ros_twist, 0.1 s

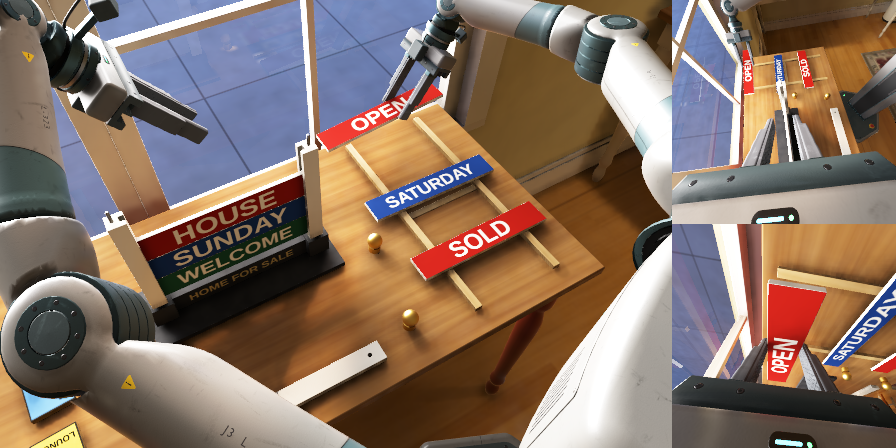R 703 -517 109, 19 48 -86, -93 37 -1, 57. L 710 22 432, -23 -57 -79, -93 38 1, 34. Base. Camera 179 340 951, 39 -47 -79, -78 -63 -2

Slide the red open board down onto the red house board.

right_twist: {linear: {x: 0.092, y: 0.137, z: 0.213}, angular: {x: -0.38, y: 0.07, z: -0.02}}
right_gripper: {position: 0.047}
left_twist: {linear: {x: 0.000, y: 0.000, z: 0.000}, angular: {x: 0.00, y: 0.00, z: 0.00}}
left_gripper: {position: 0.034}
cmd_vel: {linear: {x: 0.000, y: 0.000}, angular: {z: 0.00}}
